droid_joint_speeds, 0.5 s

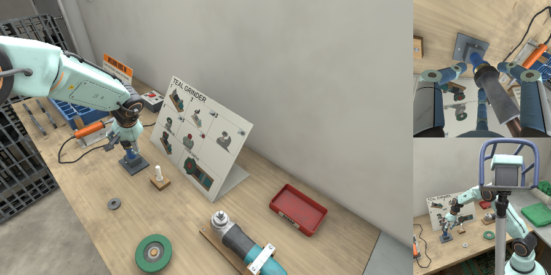R joints -25 34 90 29 37 -80, 495 337 128, 6 42 -90, 12 90 43, 65, tips 0 -40 147, 35 20 147, -35 20 147. Torso joints 249. Base. Camera 277 -270 664, 54 53 -66, 71 -70 1

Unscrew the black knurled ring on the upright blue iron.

[-0.24, -0.15, 0.34, -1.03, -0.63, 2.28, 0.55, 0.000, 0.000, 0.000, 0.000, 0.000, 0.000, 0.000, 0.000, 0.000, 0.000, 0.000, 0.000, 0.000]
